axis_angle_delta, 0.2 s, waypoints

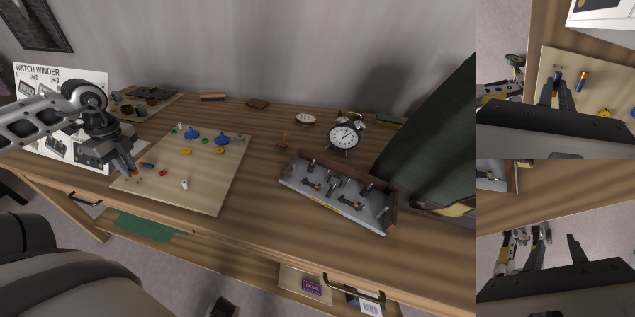R 329 -291 946, 0 0 -100, 16 -99 0, 44. L 278 471 833, 0 0 -100, 98 18 0, 13. Base. Head 27 41. Camera 115 38 1171, 67 34 -66, 45 -89 0

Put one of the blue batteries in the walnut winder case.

right position: 0.0 0.0 0.0; gripper: 4.4
left position: 1.1 -2.7 3.7; rotation: 0.00 0.00 -1.00 1.0; gripper: 0.0
base: 0.0 0.0 0.0
head: -0.1 0.0
